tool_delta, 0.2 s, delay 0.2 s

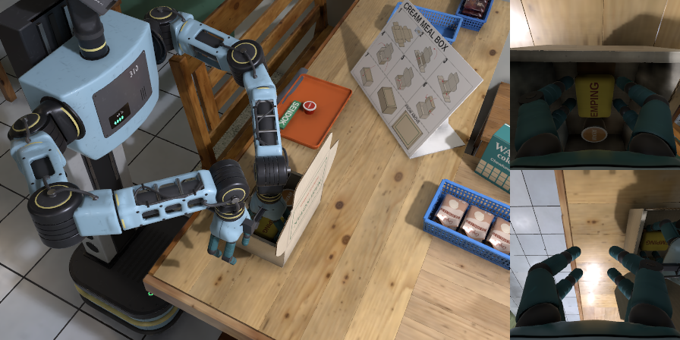R -43 966 606, 0 100 0, 48 0 88, 38, tips 19 -27 131, 19 27 131, -19 27 131, -19 -27 131. L 40 1087 741, 0 100 1, -88 -1 47, 57, tips 19 36 131, 19 -37 131, -19 -37 131, -19 36 131. Base. Camera 1139, 1 76 65, 100 -1 0

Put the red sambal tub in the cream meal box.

R500500500t500500500i500500500m500500501r500500500 L497501468500500500501t500500500i500499500m500499500r500500500 B500500500
